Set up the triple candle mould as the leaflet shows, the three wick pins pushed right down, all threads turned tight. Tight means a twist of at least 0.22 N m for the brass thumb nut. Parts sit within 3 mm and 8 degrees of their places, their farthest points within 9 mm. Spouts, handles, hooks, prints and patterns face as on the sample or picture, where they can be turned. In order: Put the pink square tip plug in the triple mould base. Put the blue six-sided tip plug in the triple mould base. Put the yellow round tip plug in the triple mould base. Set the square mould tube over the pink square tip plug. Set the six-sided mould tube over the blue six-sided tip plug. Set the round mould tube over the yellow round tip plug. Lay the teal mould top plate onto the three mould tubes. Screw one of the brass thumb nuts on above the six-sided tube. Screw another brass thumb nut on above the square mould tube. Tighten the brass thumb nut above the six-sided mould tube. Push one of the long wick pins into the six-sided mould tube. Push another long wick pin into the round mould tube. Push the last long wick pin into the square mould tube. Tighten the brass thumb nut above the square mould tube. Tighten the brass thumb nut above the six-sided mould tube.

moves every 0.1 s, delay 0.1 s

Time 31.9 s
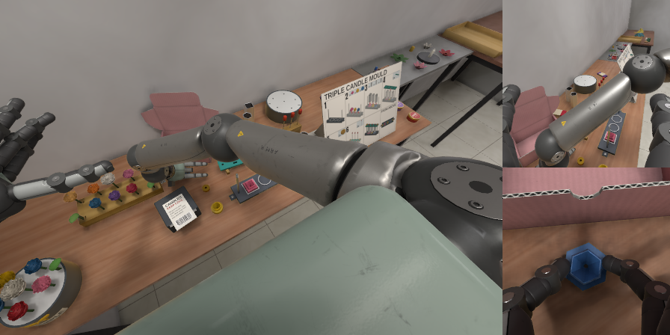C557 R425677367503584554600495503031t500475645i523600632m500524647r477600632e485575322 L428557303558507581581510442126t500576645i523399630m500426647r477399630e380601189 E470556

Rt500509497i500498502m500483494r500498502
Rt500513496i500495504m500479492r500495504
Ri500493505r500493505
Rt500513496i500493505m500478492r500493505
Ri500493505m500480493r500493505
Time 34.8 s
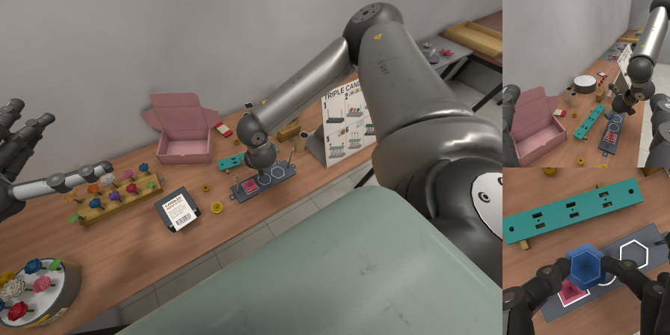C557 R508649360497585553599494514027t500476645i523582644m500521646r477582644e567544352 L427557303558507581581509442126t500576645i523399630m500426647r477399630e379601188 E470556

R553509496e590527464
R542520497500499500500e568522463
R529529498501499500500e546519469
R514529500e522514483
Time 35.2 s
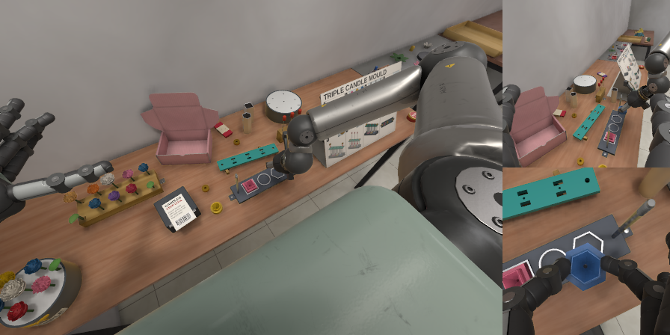C557 R528656359497585553599494516027t500476645i523582644m500521646r477582644e595555338 L427557303558507581581510442126t500576645i523399630m500426647r477399630e378601189 E470556

R504522501e506510494
R499512500500499500500
hold
hold
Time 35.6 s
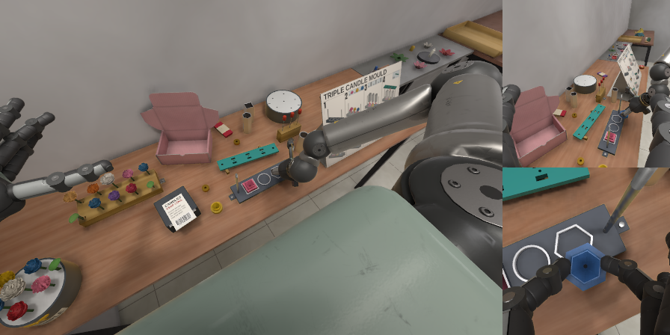C557 R530664359497585553598493517027t500476645i523582644m500521646r477582644e598557336 L427557303558507581581509442126t500576645i523399630m500426647r477399630e379601189 E470556

hold
hold
hold
R499500499
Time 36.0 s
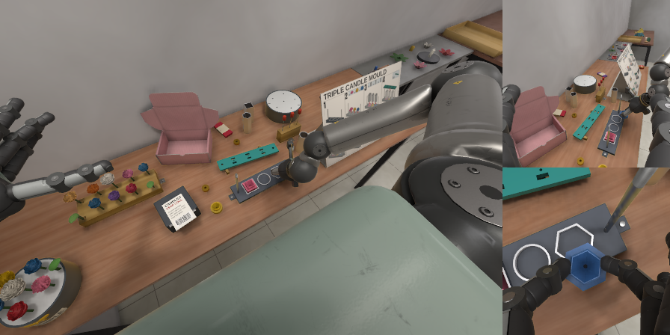C557 R530664359496585553598494517027t500476645i523582644m500521646r477582644e598557336 L427557303558507581581510442126t500576645i523399630m500426647r477399630e379601189 E470556

R498500499
hold
hold
hold
R497504505
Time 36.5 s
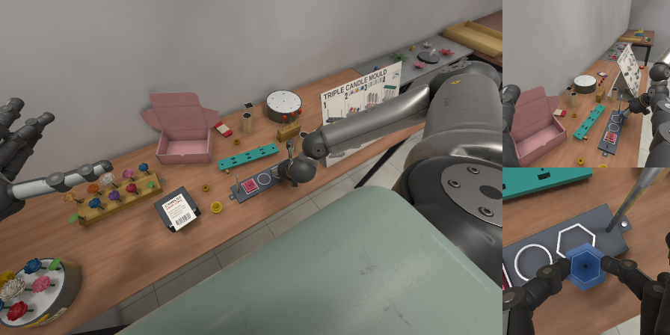C557 R530664359496585553598494517027t500476645i523582644m500521646r477582644e597557336 L427557303558507581581510442126t500576645i523399630m500426647r477399630e379601189 E470556

R493510512
R491514516
R491514515
R494513510
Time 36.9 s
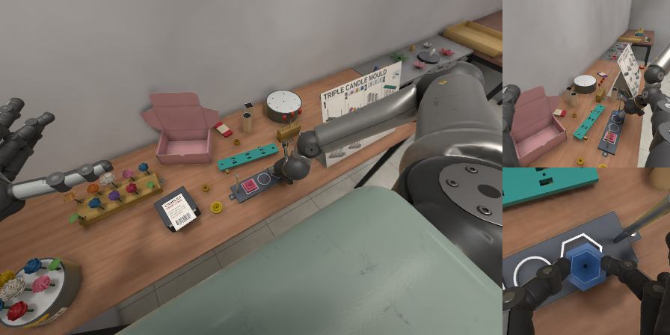C557 R526669365496585553598494517027t500476645i523582644m500521646r477582644e592559340 L427557303558507581581509442126t500576645i523399630m500426647r477399630e379601189 E470556

R498510504
R500509501
R500508500
R500505499
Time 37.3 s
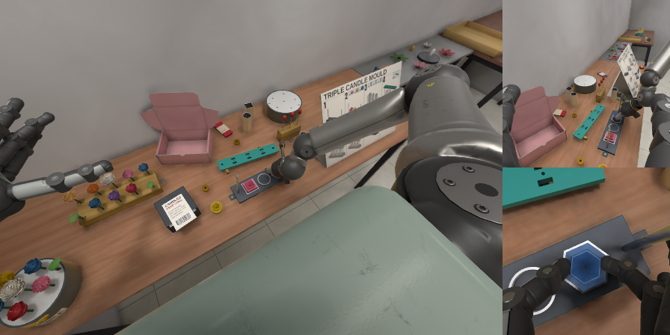C557 R525674367496585553598494517027t500476645i523582644m500521646r477582644e589561341 L427557303558507581581510442126t500576645i523399630m500426647r477399630e379601189 E470556

hold
R501500499
hold
Rt500510497i500499500m500485495r500499500
Rt500503499m500495499
Rt500499500i500501500m500501500r500501500
Ri500501500r500501500
Rt500499500m500501500
Rt500499500m500501500
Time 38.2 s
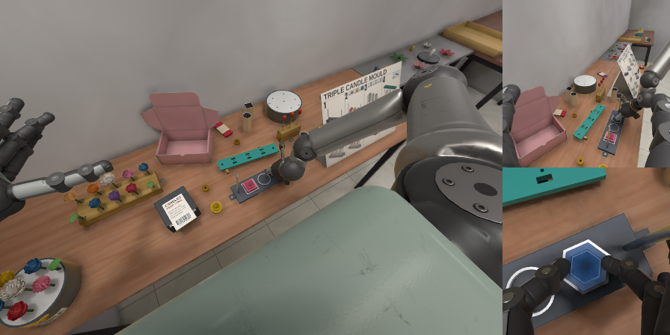C557 R526674367496585553598494517031t500474645i523582644m500523647r477582644e589562341 L427557303558507581581510442126t500576645i523399630m500426647r477399630e379601189 E470556

Rt500497500m500503500
Rt500493500i500507496m500508500r500507496
Rt500490500i500511493r500511493
Rt500490500i500512493r500512493
Ri500511493r500511493
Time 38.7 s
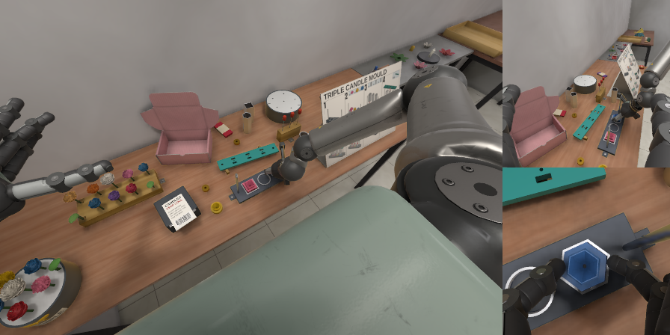C557 R526674367496585553598494517046t500467645i523591638m500530647r477591638e589562341 L427557303558507581581510442126t500576645i523399630m500426647r477399630e379601189 E470556

Rt500499500i500510492r500510492
R500497499t500502500i500507494r500507494
R500490498
R502483497
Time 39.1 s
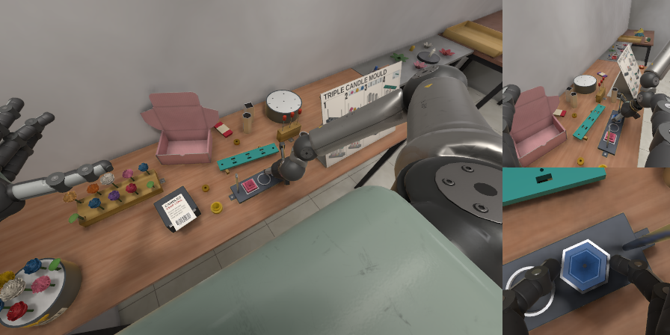C557 R526673366496585553598494517048t500466645i523597634m500531647r477597634e590561340 L427557303558507581581510442126t500576645i523399630m500426647r477399630e379601189 E470556

R506477489
R510474482t500501500
R511478482
R509484486
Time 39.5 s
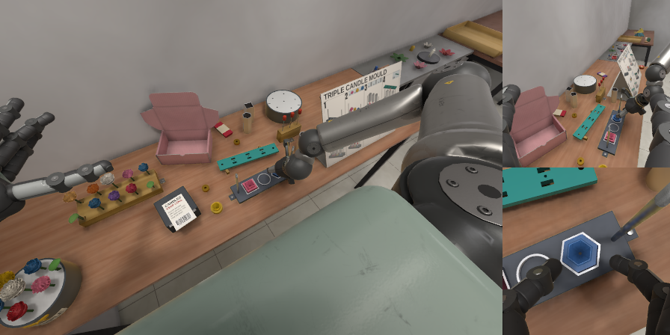C557 R529663361496585553598494517047t500466645i523597634m500531647r477597634e597557337 L427557303558507581581510442126t500576645i523399630m500426647r477399630e379601189 E470556

R504492493
R501498498499501500500
R500500499
R500499499500500500500
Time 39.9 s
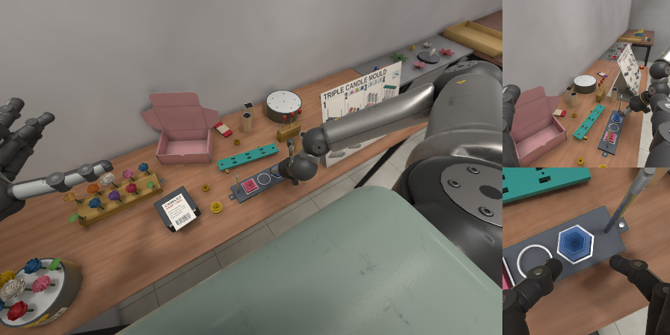C557 R530661359497585553598494516047t500467645i523597634m500531647r477597634e598557336 L427557303558507581581510442126t500576645i523399630m500426647r477399630e379601189 E470556

hold
hold
hold
hold
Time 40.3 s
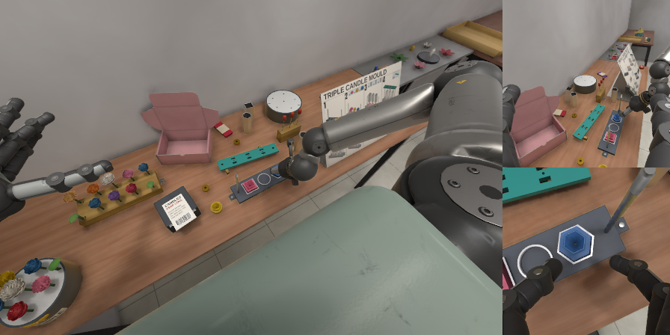C557 R530661359496585553598494517047t500467645i523597634m500531647r477597634e598557336 L427557303558507581581510442126t500576645i523399630m500426647r477399630e379601189 E470556

R500500500499520512500
R500500499498539525500e502501499
R501500499498546529500
R501499499498547530500
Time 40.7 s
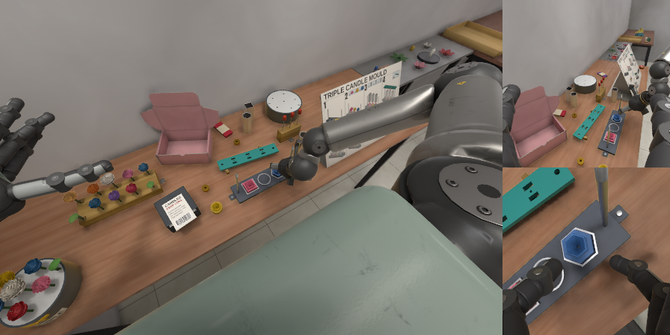C557 R530662359496585553593522471047t500467645i523597634m500531647r477597634e599557335 L427557303558507581581510442126t500576645i523399630m500426647r477399630e379601189 E470556

R500499499498547529500
R500499499498548530500
R500499499498547529500
R501499499498547529500
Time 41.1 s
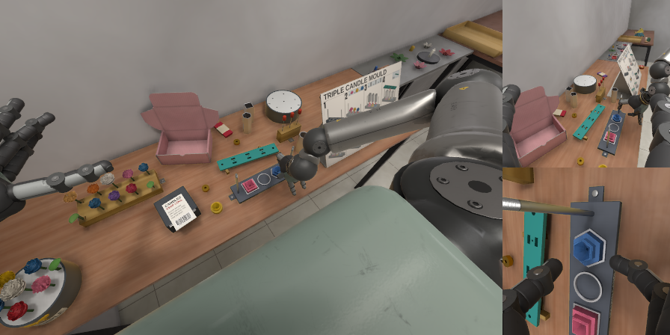C557 R530661359497585553536550422047t500467645i523597634m500531647r477597634e600560333 L427557303558507581581510442126t500576645i523399630m500426647r477399630e379601189 E470556

R500499499498546529500
R501500499498547530500e502501498
R501499500498547530500
R500499500498547530500
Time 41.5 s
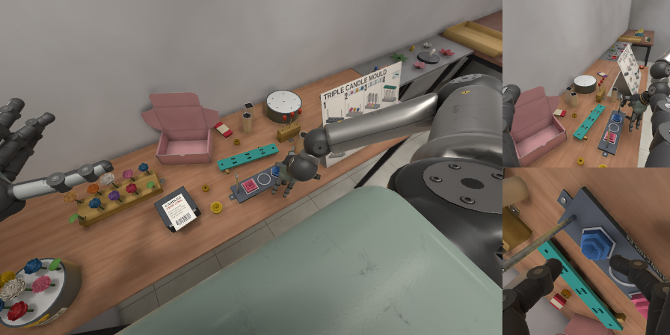C557 R530661359496585553456546423047t500467645i523597634m500531647r477597634e601561332 L427557303558507581581510442126t500576645i523399630m500426647r477399630e379601189 E470556

R500500499498547530500
R500499499498547529500
R500499499498548530500
R500499499498547530500
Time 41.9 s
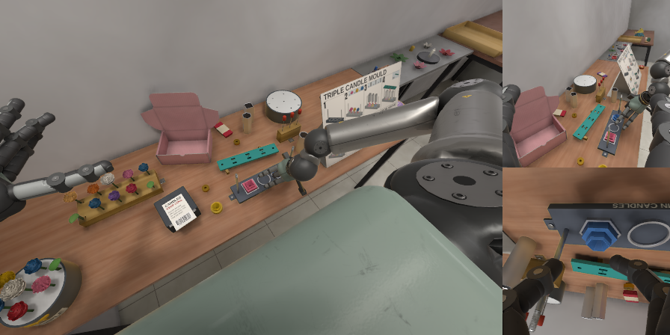C557 R530662359497585553404512474047t500467645i523597634m500531647r477597634e602563331 L427557303558507581581510442126t500576645i523399630m500426647r477399630e379601189 E470556

R501499499498547530500e501501499
R500499499498544528500
R500500499498528518500
hold
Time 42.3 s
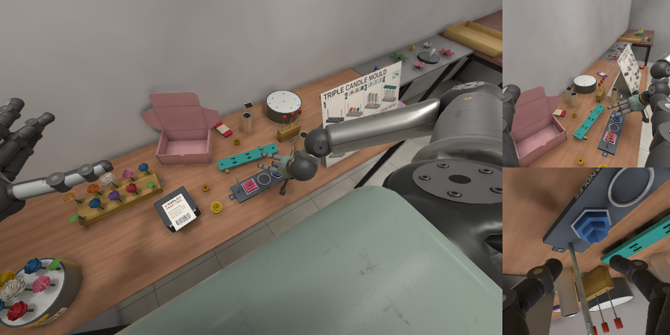C557 R530661359496585553408476532047t500467645i523597634m500531647r477597634e603564330 L427557303558507581581510442126t500576645i523399630m500426647r477399630e379601189 E470556

hold
hold
R500489499
R499477499
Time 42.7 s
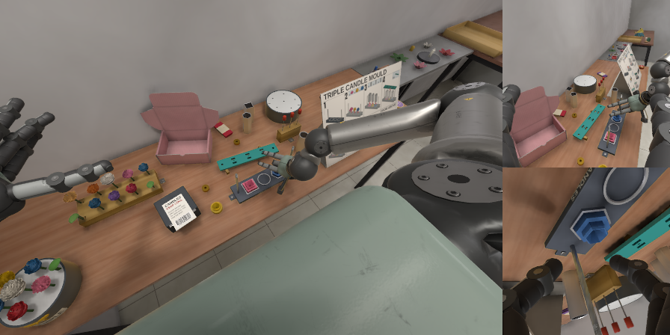C557 R530660359496585553409476533047t500467645i523597634m500531647r477597634e603563330 L427557303558507581581510442126t500576645i523399630m500426647r477399630e379601189 E470556

R497464498499501501500
R494457496498503502500
R486461492495506505500
R476471489491510508500e475492521
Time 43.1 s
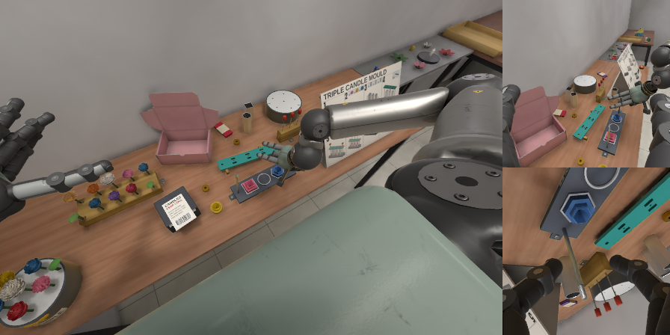C557 R526644357494587550411473537047t500467645i523597634m500531647r477597634e600560333 L427557303558507581581510442126t500576645i523399630m500426647r477399630e379601189 E470556

R472482487489512509500e471488523
R471490487490512509500e474492519
R471495486490512510500e479497513
R471497486489512510500
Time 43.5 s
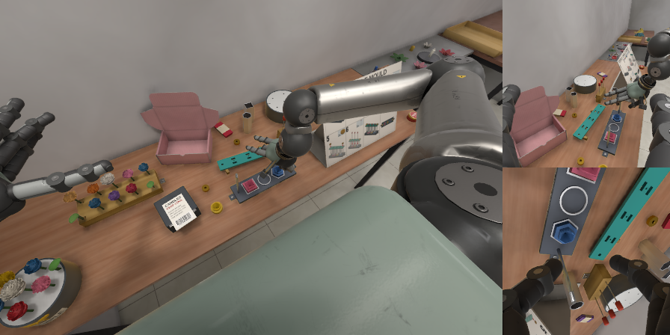C557 R514639352489592538424468557047t500467645i523597634m500531647r477597634e590557341 L427557303558507581581509442126t500576645i523399630m500426647r477399630e379601188 E470556

R471498486489512510500
R471499486490512510500
R471499486489512511500
R472499486489512511500
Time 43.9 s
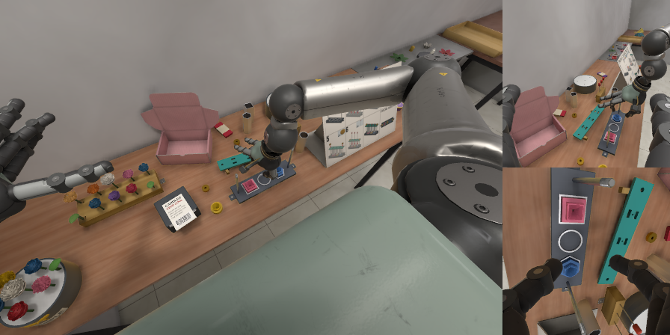C557 R501639346481595525441469575047t500467645i523597634m500531647r477597634e584558344 L427557303558507581581510442126t500576645i523399630m500426647r477399630e379601189 E470556

R472499486490511511500
R472499486490511511500
R471499487490512511500
R471500487490512510500e491504504
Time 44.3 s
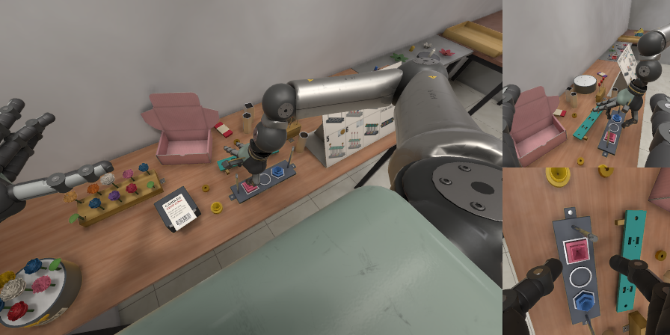C557 R488639340470594515460473588047t500467645i523597634m500531647r477597634e581561345 L427557303558507581581510442126t500576645i523399630m500426647r477399630e379601189 E470556

R471501486489511510500e492505503
R472503486489512511500
R472506486490512511500
R472510486490511511500
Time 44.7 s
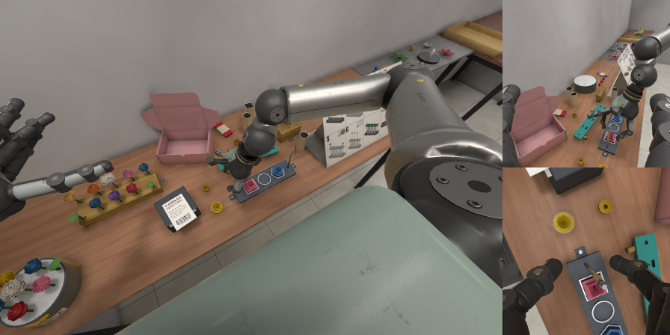C557 R475641334458590507480484597047t500467645i523597634m500531647r477597634e577565346 L427557303558507581581509442126t500576645i523399630m500426647r477399630e379601189 E470556

R473519487490511510500
R476529488491510509500
R485539492495507506500
R495544497498503503500
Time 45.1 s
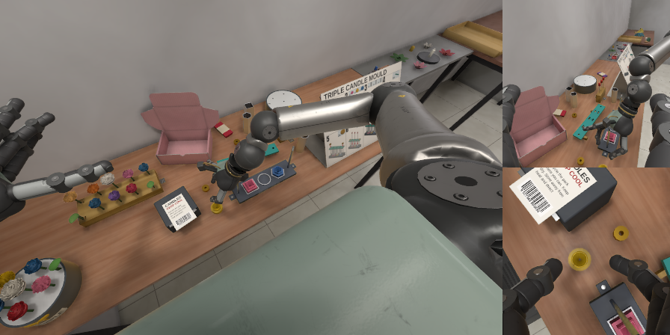C557 R465653329448585502496495600047t500467645i523597634m500531647r477597634e575576343 L427557303558507581581510442126t500576645i523399630m500426647r477399630e379601189 E470556

R501537499e501516493
R503526499
R502513500
hold
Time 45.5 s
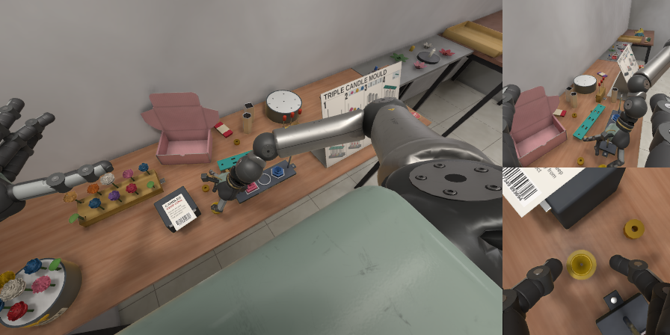C557 R465665329447585502496495600047t500467645i523597634m500531647r477597634e575581341 L427557303558507581581510442126t500576645i523399630m500426647r477399630e379601189 E470556

hold
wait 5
R501508497
R501517495
R501522495
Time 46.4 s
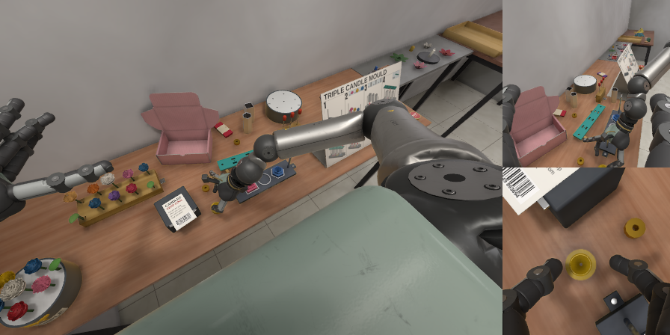C557 R465667329447585502496495600047t500467645i523597634m500531647r477597634e575583340 L427557303558507581581510442126t500576645i523399630m500426647r477399630e379601189 E470556

R500521497
R500519498
R501516499
R501509499501500501500
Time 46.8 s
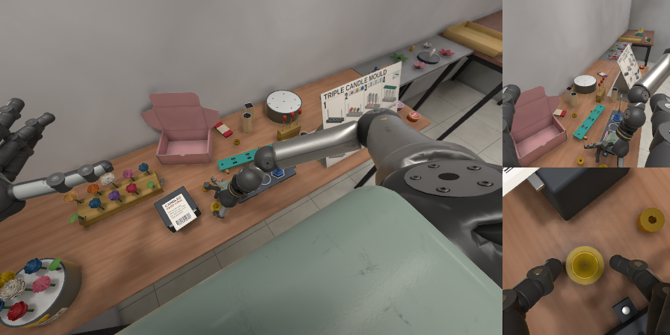C557 R465676328447585502496495600047t500467645i523597634m500531647r477597634e574588338 L427557303558507581581510442126t500576645i523399630m500426647r477399630e379601189 E470556

hold
hold
R500499500500500500500
hold
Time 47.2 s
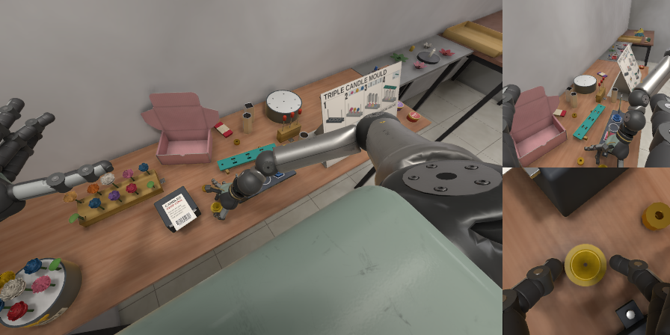C557 R465678328447584503496494600047t500467645i523597634m500531647r477597634e574588338 L427557303558507581581510442126t500576645i523399630m500426647r477399630e379601189 E470556

Rt500502500i500505495m500498500r500505495
Rt500505500m500495500
R501499499
Rt500505500m500495500
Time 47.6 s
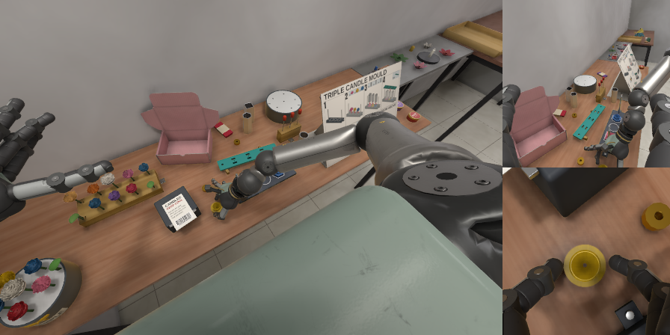C557 R465678328447585503496494600042t500469645i523598633m500529647r477598633e574588338 L427557303558507581581510442126t500576645i523399630m500426647r477399630e379601189 E470556

Rt500505500m500495500
Rt500505500m500495500
Rt500505500m500495500
Rt500505500m500495500
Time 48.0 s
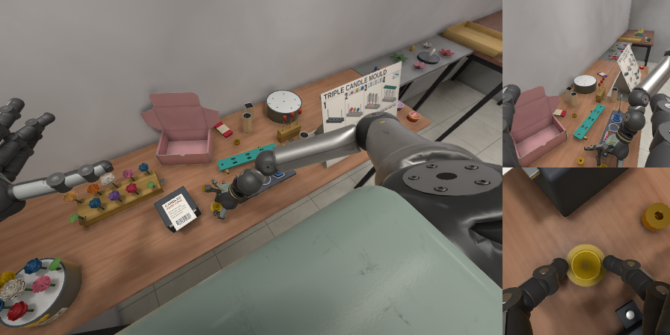C557 R465678328447585503496494600032t500474645i523598633m500523647r477598633e574588338 L427557303558507581581510442126t500576645i523399630m500426647r477399630e379601189 E470556

Rt500505500m500500499
Rt500502500m500496499
Rt500506498i500503498m500488496r500503498
Rt500510496i500499500m500480493r500499500
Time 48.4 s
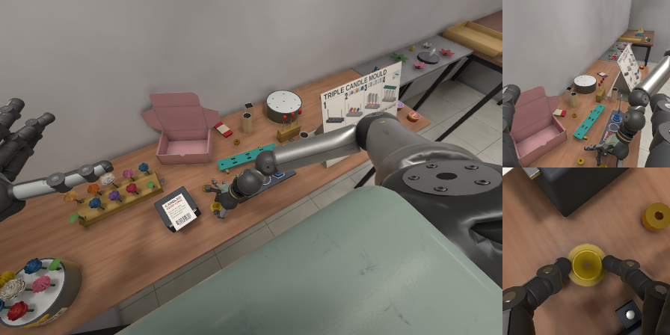C557 R465678328447585503496494600029t500476645i523598633m500523647r477598633e574588338 L427557303558507581581510442126t500576645i523399630m500426647r477399630e379601189 E470556

Rt500512495i500496503m500478492r500496503
Rt500513496i500494505m500478492r500494505
Rt500512496i500493505r500493505
Rt500508498i500493505m500484495r500493505
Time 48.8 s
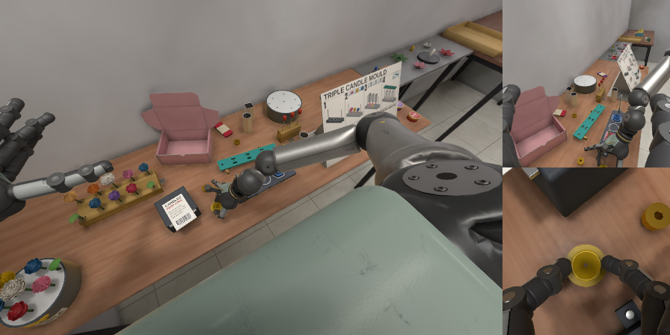C557 R465678328447585503496494600028t500477644i523593637m500523647r477593637e574588338 L427557303558507581581510442126t500576645i523399630m500426647r477399630e379601189 E470556

Rt500504499i500494504m500489497r500494504
R501498499i500495503r500495503
R502490497t500505499
R504482493e504490504
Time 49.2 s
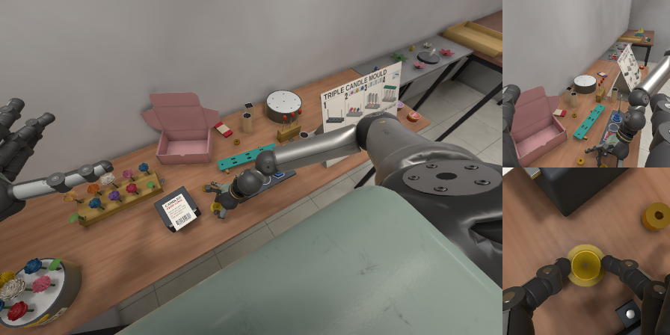C557 R465676327447585503496494600028t500476645i523587641m500522647r477586641e575587338 L427557303558507581581510442126t500576645i523399630m500426647r477399630e379601189 E470556

R512481479i500497501r500497501
R521484465
R527486455i500497501r500497501
R530487455i500496502r500496502
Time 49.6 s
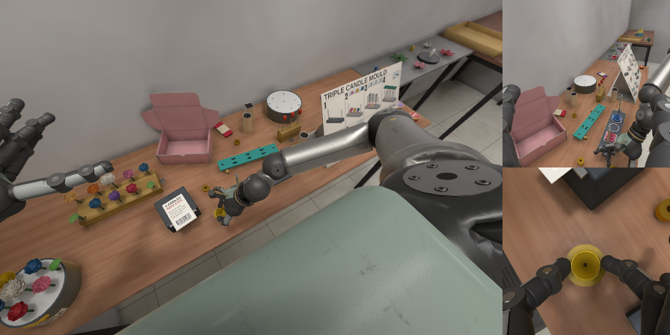C557 R473669314447585503496494600028t500476645i523583642m500522647r477583642e582585336 L427557303558507581581510442126t500576645i523399630m500426647r477399630e379601188 E470556

R535489461500501500500e529493487
R541490471500502500500e536486484
R547492489500504500500e544476480
R550495507500505500500e546467478
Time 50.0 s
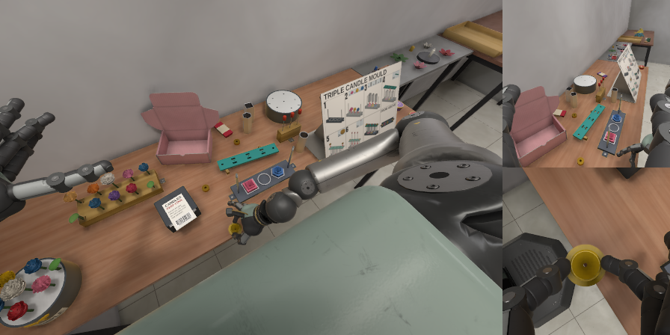C557 R490665303447585505499494600028t500476645i523580644m500522647r477580644e598579329 L427557303558507581581510442126t500576645i523399630m500426647r477399630e379601189 E470556

R545494524501505501500e539462480
R538491535501505501500
R529488542501505500500
R522486546500505500500
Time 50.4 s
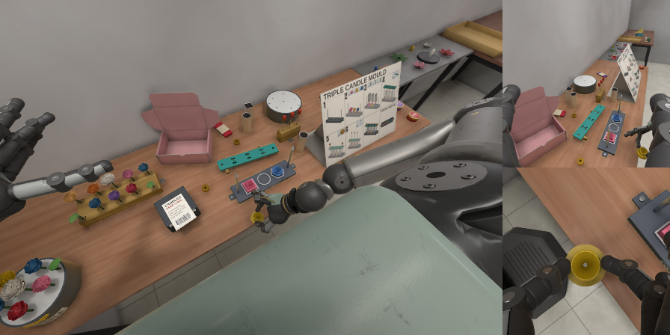C557 R506661317447584510507493599028t500476645i523580644m500522647r477580644e611563321 L427557303558507581581510442126t500576645i523399630m500426647r477399630e378601189 E470556

R517483549500504500500
R515482549501504500500
R514483550501504500500
R513489548500504500500
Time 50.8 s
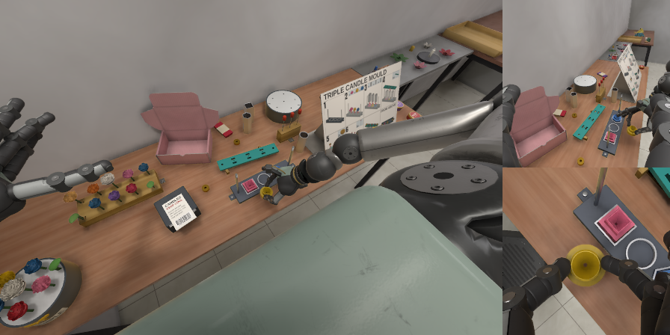C557 R513654339448584514513492599028t500476645i523580644m500522647r477580644e616554318 L427557303558507581581510442126t500576645i523399630m500426647r477399630e379601189 E470556

R510506538500503500500
R507523527501502500500
R503528514t500506498m500489496
R501523504m500490497
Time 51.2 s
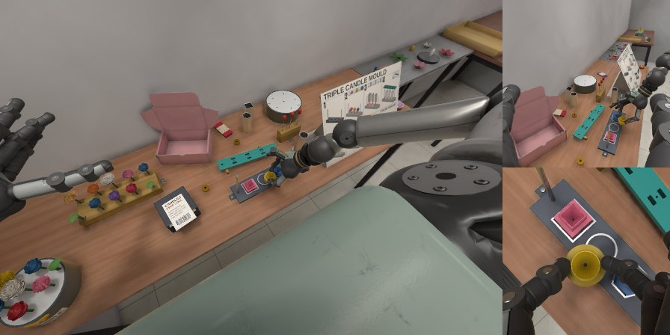C557 R516661351448584515516493598028t500476645i523580644m500522647r477580644e613557320 L427557303558507581581510442126t500576645i523399630m500426647r477399630e379601189 E470556

R500512499
R500503498500501500500
R500499498
Rm500489497
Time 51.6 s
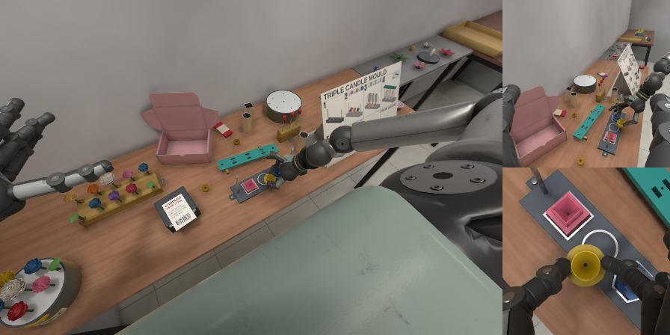C557 R516664351448584515517493598028t500476645i523580644m500522647r477580644e612559321 L427557303558507581581510442126t500576645i523399630m500426647r477399630e379601189 E470556

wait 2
R496504505
R492510511
R489513515500500499500
R490514515
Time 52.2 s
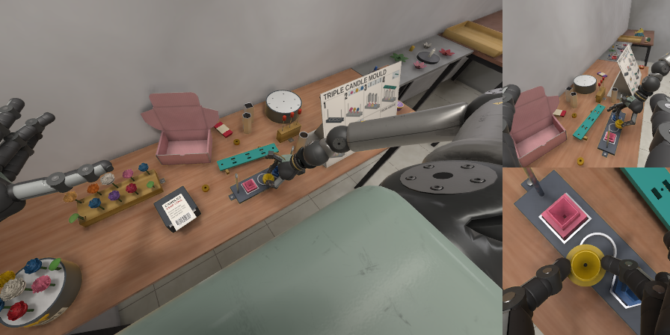C557 R514667354448584515517493598028t500476645i523580644m500522647r477580644e609563324 L427557303558507581581510442126t500576645i523399630m500426647r477399630e379601189 E470556

R493512510
R497510504500500500500e492504507
R499509500e494503505
R500508500
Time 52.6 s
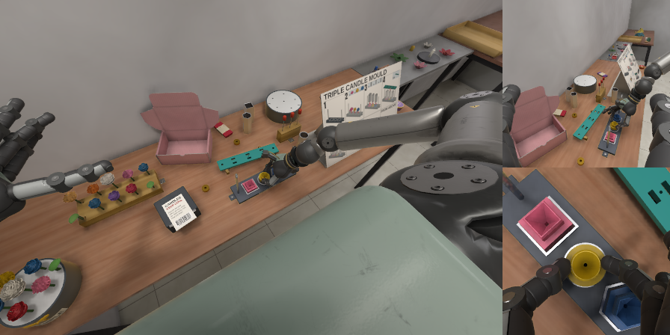C557 R511673358449585515517493598028t500476645i523580644m500522647r477580644e605566327 L427557303558507581581510442126t500576645i523399630m500426647r477399630e379601188 E470556

hold
Rm500488496
R500501500t500507498i500499500m500486495r500499500
Rt500509498m500484494
Rt500507498m500487496
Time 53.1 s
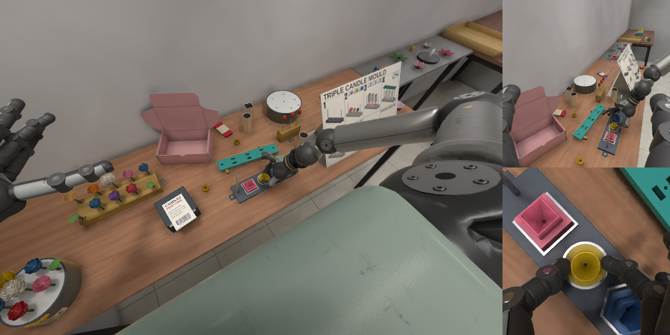C557 R511675359449584515517493598029t500476645i523580644m500522647r477580644e605567327 L427557303558507581581510442126t500576645i523399630m500426647r477399630e379601189 E470556

Rt500502500i500501500m500496499r500501500
Rt500499500m500501500
hold
Rt500499500m500502500
Rt500498500
Rt500496500m500504500
Rt500491501i500507496m500508500r500507496
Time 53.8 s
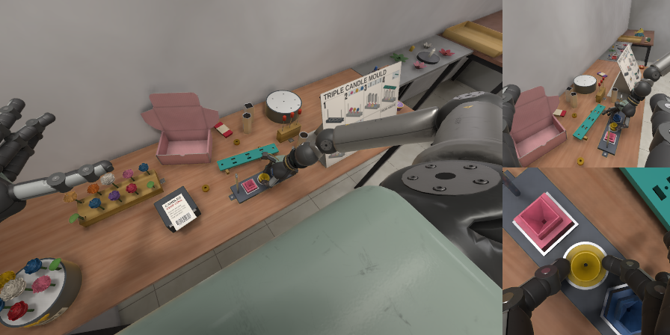C557 R511675359449585515517493598031t500475644i523580644m500524647r477580644e605567327 L427557303558507581581510442126t500576645i523399630m500426647r477399630e379601189 E470556

Rt500489501i500514492m500508500r500514492
Rt500489501i500514492m500505500r500514492
Rt500491500i500513491r500513491
Rt500498500i500509492r500509492
